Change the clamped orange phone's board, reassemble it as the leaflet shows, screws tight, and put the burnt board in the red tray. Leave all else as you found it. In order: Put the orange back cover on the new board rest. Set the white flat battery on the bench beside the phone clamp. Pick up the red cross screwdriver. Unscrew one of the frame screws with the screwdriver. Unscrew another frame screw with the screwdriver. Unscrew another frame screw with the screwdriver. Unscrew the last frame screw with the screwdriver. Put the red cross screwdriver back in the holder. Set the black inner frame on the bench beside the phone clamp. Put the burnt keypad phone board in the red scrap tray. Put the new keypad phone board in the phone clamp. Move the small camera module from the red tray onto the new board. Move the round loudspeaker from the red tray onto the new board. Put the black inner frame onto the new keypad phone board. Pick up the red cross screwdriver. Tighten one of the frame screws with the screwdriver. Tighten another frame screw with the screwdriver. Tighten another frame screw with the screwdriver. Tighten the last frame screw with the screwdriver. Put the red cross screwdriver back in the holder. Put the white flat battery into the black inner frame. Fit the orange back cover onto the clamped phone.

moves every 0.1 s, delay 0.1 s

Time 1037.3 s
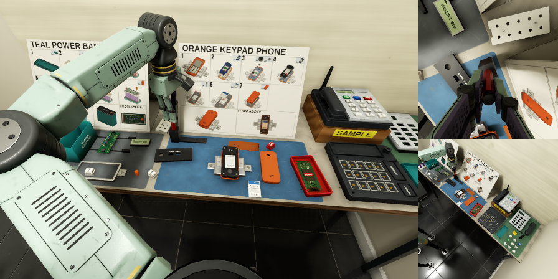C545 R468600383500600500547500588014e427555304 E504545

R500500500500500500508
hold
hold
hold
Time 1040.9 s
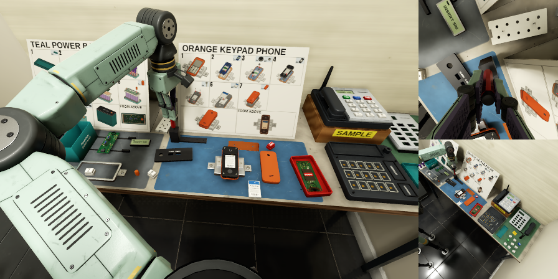C545 R468595383500600500547500588013e428552304 E504545

R503474498500494501500
R508480497500483500500
R514487494499471500500
R520495492499459500500
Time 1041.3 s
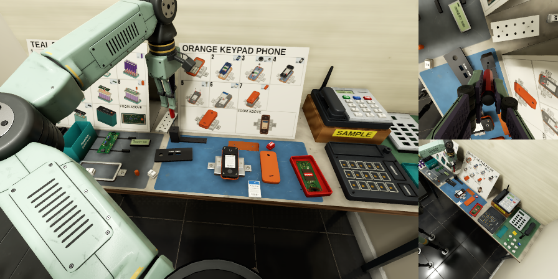C545 R470586383500600500536500593013e430547304 E504545

R524498490500450500500e506481495
R525500489500447500500
R524500488500446499500e503492498
R524500489500446499500e502497501
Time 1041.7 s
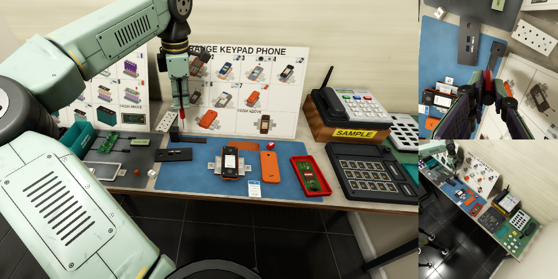C545 R480585378499600499463500593013e433540303 E504545

R524501489500447499500e501502503
R525501490500448500500e504498504
R525503490500447500500e503503506
R525504489500446500500e504502506
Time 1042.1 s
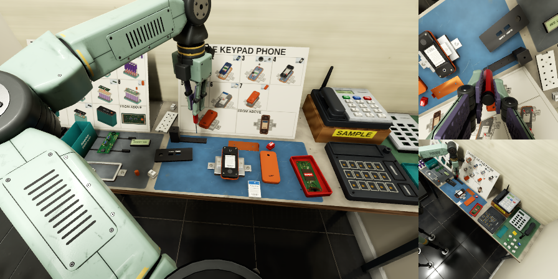C545 R490586373500600500409500541013e434540304 E504545

R524506489500446500500e503504506
R525506489500446500500e504505508
R525506489500447499500e505503508
R524505489500448499500e505503508
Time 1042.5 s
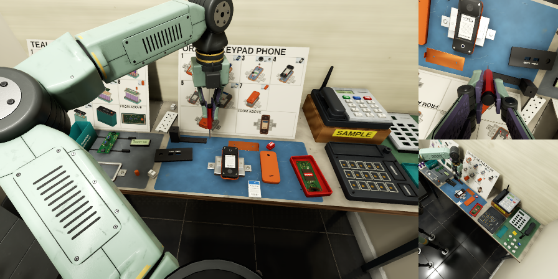C545 R499587369500600500403500474013e436541306 E504545

R522505490500452500500e506501507
R518506492499461500500e506498505
R512506495499473499500e504502505
R506504498500486499500e499509505
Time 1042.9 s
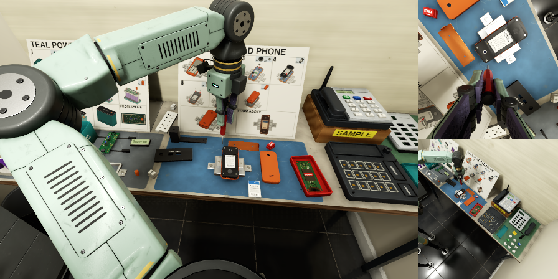C545 R509590365500600500444500417013e438541310 E504545

R501503499e498512505
Re499508503
R500501500
hold
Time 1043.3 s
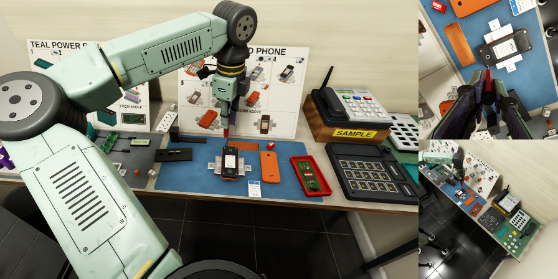C545 R510591364501600500451500413013e438544311 E504545

hold
hold
R499501501
R499503501
R500505501
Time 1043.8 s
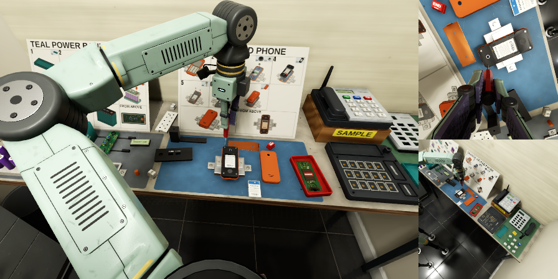C545 R510592365501600500451500413013e438545311 E504545

R500505500
hold
hold
hold
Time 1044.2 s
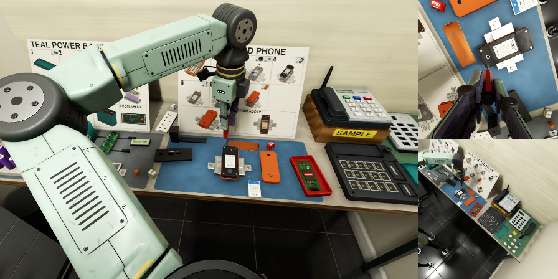C545 R510592365501600500451500413013e438545311 E504545

R500503500500522500500
R500503500500545500500
R500503500500556500500
R500503500500556500500
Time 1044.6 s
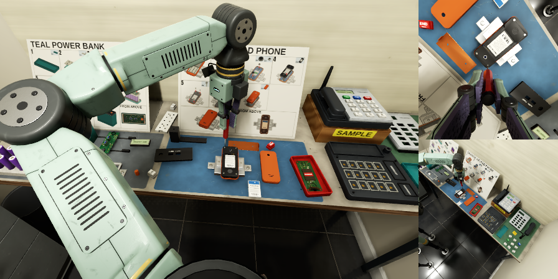C545 R510592365501600500421501439013e437548312 E504545

R500503500500557500500e500506503
R501503500500557500500
R500503500500557500500e501500501
R500503500500557500500e501499500
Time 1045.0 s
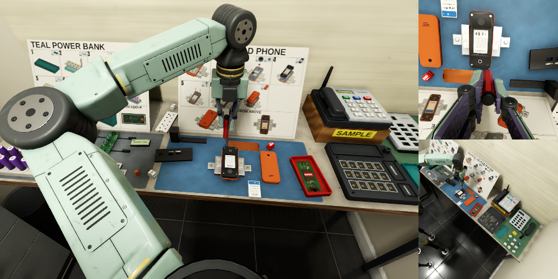C545 R510593365500600501401500514013e437552314 E504545

R500503500499557500500e500500500
R500503500499556501500e501499501
R500503500499557501500
R500503500500557500500e501501501
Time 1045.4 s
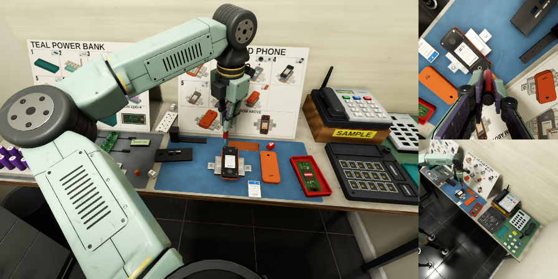C545 R510593365500600500443500582013e437551314 E504545

R500503500500555500500e500499499
R500503500500556500500e501501501
R500503500499556501500e501498500
R500503500499557501500
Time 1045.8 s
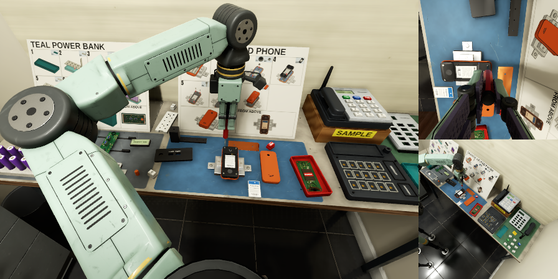C545 R510593365500600500518500598013e437551314 E504545

R500503499500557500500e500500500
R500503499500558500500e500500500
R500503499500557501500e500502501
R500503500499556501500e501498500
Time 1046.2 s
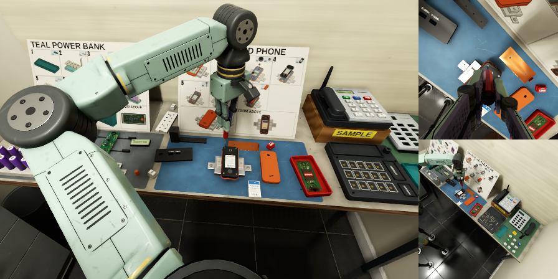C545 R510593365500600501589499545013e437552314 E504545

R499503500499556501500
R499502500500552500500e500502501
R499500500500534501500e500495498
R500498500500514501500e501488496
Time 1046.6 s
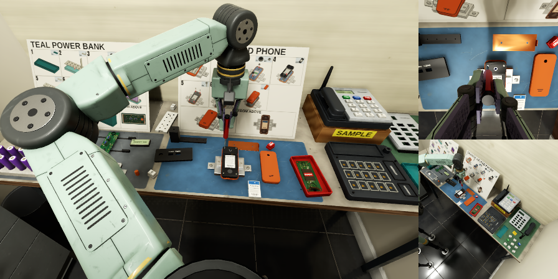C545 R510593365500600500598500479013e437551314 E504545

R500497500
R499497500500497500500
R500498500500477500500
R500499500500455500500e501490496
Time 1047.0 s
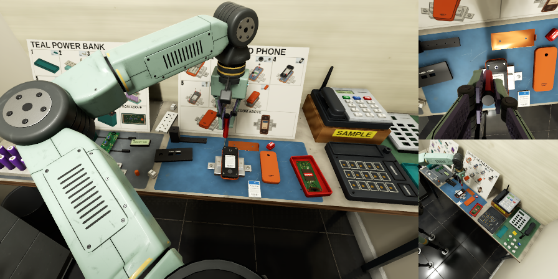C545 R510592365500600500598500481013e438549313 E504545

R500499500500442500500
R500500500500441499500
R500500500500440499500e501493497
R500500500500440500500e501495498
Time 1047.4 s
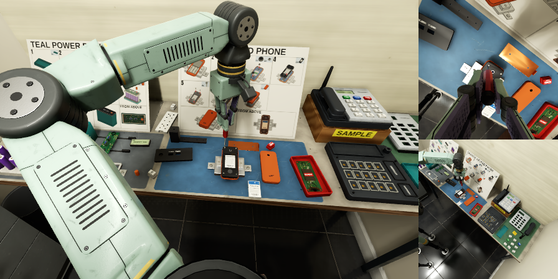C545 R510592365500600500581500559013e438543311 E504545

R500500500500441500500e500501501
R500500500500440500500e500499500
R500500500500441500500e499503501
R500500501500440500500e500499499
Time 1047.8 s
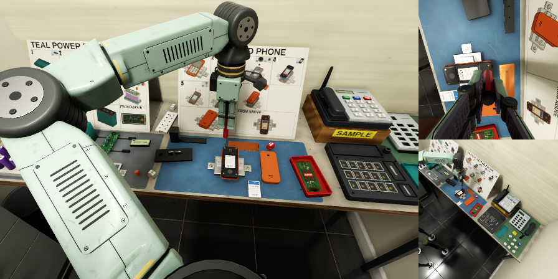C545 R510592365500600500499500600013e438543311 E504545

R500500500500440500500e500501500
R499500500500440500500e500498498
R500500500500440500500e499502500
R500500500500440500500e500498499
